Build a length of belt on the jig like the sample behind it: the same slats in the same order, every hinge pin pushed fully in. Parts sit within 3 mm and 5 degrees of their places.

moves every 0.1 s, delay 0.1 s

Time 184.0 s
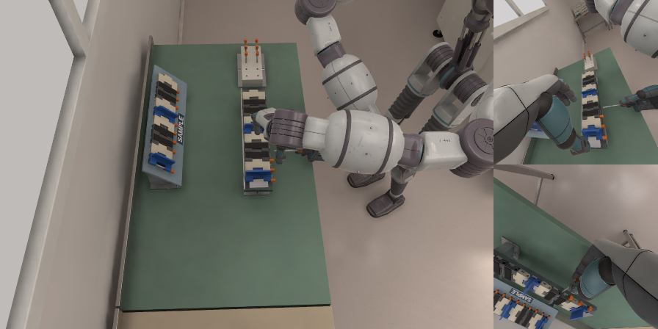C558 R550797451400504497504600500000t522546653i524572654m509556579e558713531 L522750424500600500539500408094t521500653i530385655m506385655e638704389

R490499500e498495502
R492500500e499495501
R494500500
R496500500
hold
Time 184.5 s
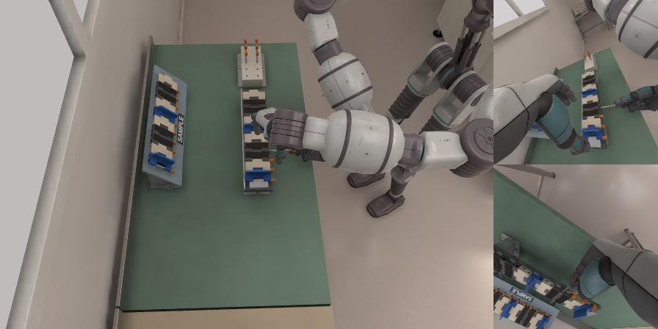C558 R546796450400504497504600500000t522546653i524572654m509556579e557711532 L522750424500600500539500408094t521500653i530385655m506385655e638704389

hold
hold
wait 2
R497500500
R493500500
R486500500
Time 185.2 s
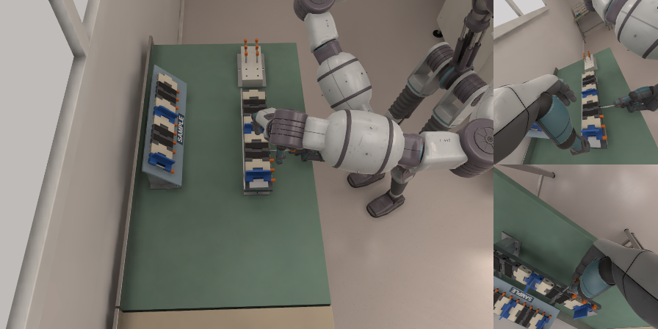C558 R545796450400504497504600500000t522546653i524572654m509556579e557711533 L522750424500600500539500408094t521500653i530385655m506385655e638704389

R481500499e497506510
R477500500e496513515
R476501501e496510514
R478500500
R483499499t502510497i502490497
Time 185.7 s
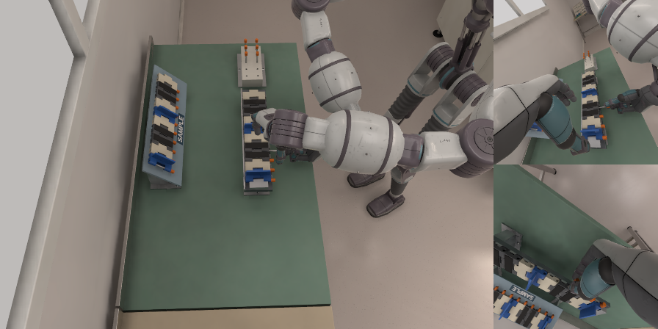C558 R534797450400504497504600500000t522546653i524572654m509556579e555714538 L522750424500600500539500408094t521500653i530385655m506385655e638705389

R489500499t501503499i501497499
R493500500t500499500i500501500
hold
R499500500t500499500
R503501500t500499500i499500500
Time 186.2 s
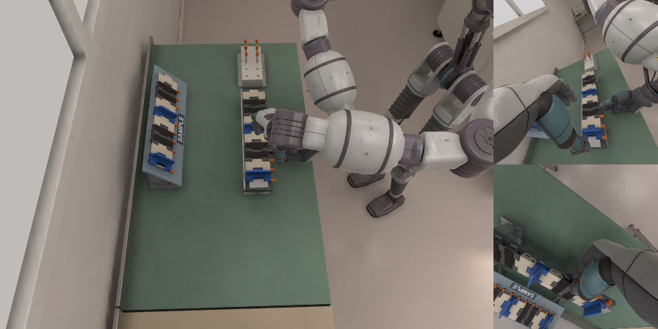C558 R530796450400504497504600500000t522545653i524574655m509556579e554714539 L522750424500600500539500408094t521500653i530385655m506385655e638704389

R506501500t500497500i499503500
R511500500t500493500i499506500m500499503
R513499500t500494500i499506500m500499504
R513496498i500503500m500499509
R511492497m500500505
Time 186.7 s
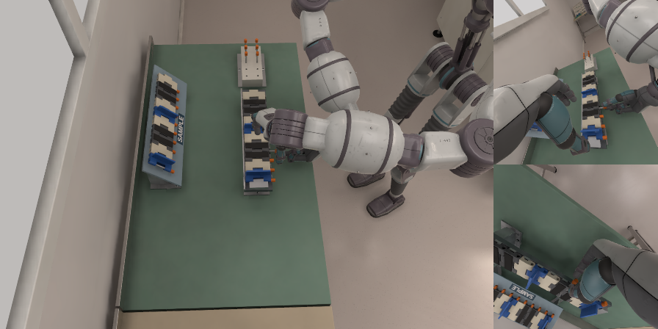C558 R534796450400504497504600500009t522538653i523580655m509555582e555714538 L522750424500600500539500408094t521500653i530385655m506385655e638704389

R507488497i500499500m500500503
R503488499m500500503
R497493500
R492498500
R488501500m500500503
